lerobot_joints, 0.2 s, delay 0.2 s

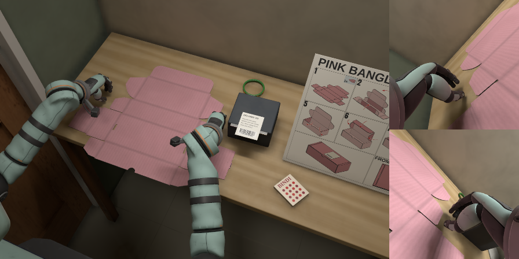R joints 40 14 -15 88 21 -75 48, 646 -149 803, 26 0 -97, 97 2 26, 18, tips 13 24 104, 18 55 105, 4 54 106. L joints 37 16 -7 89 25 -74 41, 647 212 803, 26 0 -97, -97 -2 -26, 18, tips 13 -24 105, 18 -55 105, 4 -55 105. Torso joints 201. Base. Camera 70 -379 1743, 49 26 -83, 40 -92 -5
{"right_j1.pos": 40.5, "right_j2.pos": 14.5, "right_j3.pos": -14.9, "right_j4.pos": 87.6, "right_j5.pos": 21.3, "right_j6.pos": -75.2, "right_j7.pos": 48.3, "right_grip.pos": 22, "right_thumb_x.pos": 12.9, "right_thumb_y.pos": 23.9, "right_thumb_z.pos": 104.2, "right_index_x.pos": 17.7, "right_index_y.pos": 54.7, "right_index_z.pos": 105.1, "right_middle_x.pos": 3.5, "right_middle_y.pos": 54.5, "right_middle_z.pos": 105.6, "left_j1.pos": 37.3, "left_j2.pos": 16.4, "left_j3.pos": -6.7, "left_j4.pos": 89.1, "left_j5.pos": 24.5, "left_j6.pos": -74.0, "left_j7.pos": 40.6, "left_grip.pos": 23, "left_thumb_x.pos": 12.9, "left_thumb_y.pos": -23.8, "left_thumb_z.pos": 104.7, "left_index_x.pos": 17.7, "left_index_y.pos": -54.8, "left_index_z.pos": 105.4, "left_middle_x.pos": 3.6, "left_middle_y.pos": -54.9, "left_middle_z.pos": 105.5, "t1.pos": 201.3, "forward.pos": 0.0, "left.pos": 0.0, "turn_left.pos": 0.0}

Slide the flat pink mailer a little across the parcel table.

{"right_j1.pos": 40.1, "right_j2.pos": 14.5, "right_j3.pos": -15.5, "right_j4.pos": 85.9, "right_j5.pos": 20.2, "right_j6.pos": -72.8, "right_j7.pos": 48.1, "right_grip.pos": 23, "right_thumb_x.pos": 13.0, "right_thumb_y.pos": 23.7, "right_thumb_z.pos": 104.1, "right_index_x.pos": 17.7, "right_index_y.pos": 54.9, "right_index_z.pos": 105.1, "right_middle_x.pos": 3.5, "right_middle_y.pos": 54.5, "right_middle_z.pos": 105.8, "left_j1.pos": 37.0, "left_j2.pos": 16.4, "left_j3.pos": -7.3, "left_j4.pos": 87.5, "left_j5.pos": 23.4, "left_j6.pos": -71.5, "left_j7.pos": 40.2, "left_grip.pos": 22, "left_thumb_x.pos": 13.0, "left_thumb_y.pos": -23.8, "left_thumb_z.pos": 104.8, "left_index_x.pos": 17.7, "left_index_y.pos": -54.6, "left_index_z.pos": 105.6, "left_middle_x.pos": 3.6, "left_middle_y.pos": -54.2, "left_middle_z.pos": 105.0, "t1.pos": 201.3, "forward.pos": 0.1, "left.pos": 0.1, "turn_left.pos": 0.0}
